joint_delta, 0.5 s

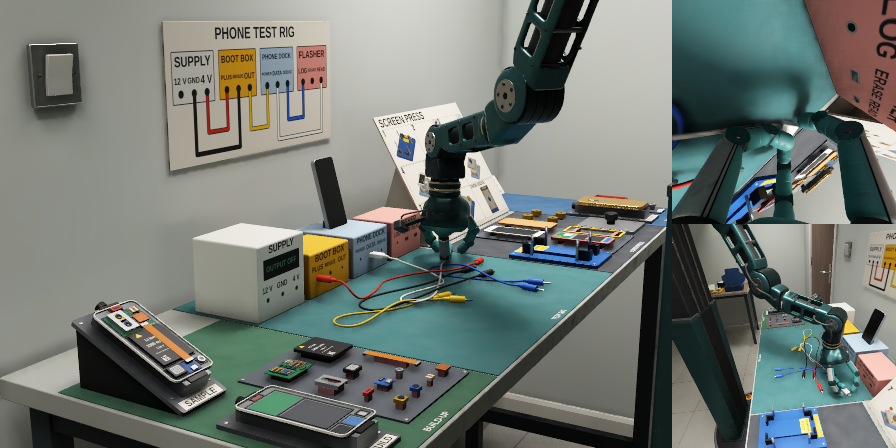R joints 29 20 55 3 -78 39, 452 -260 10, 21 -53 -82, 30 -76 57, 22, tips 0 3 134, 24 14 152, -23 13 152. Torso joints 819. Base. Camera -381 1265 454, 57 -79 -22, -81 -59 -1

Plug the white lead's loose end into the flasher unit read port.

R476481504461559544506t500508496i501500500m500500500 B500500500
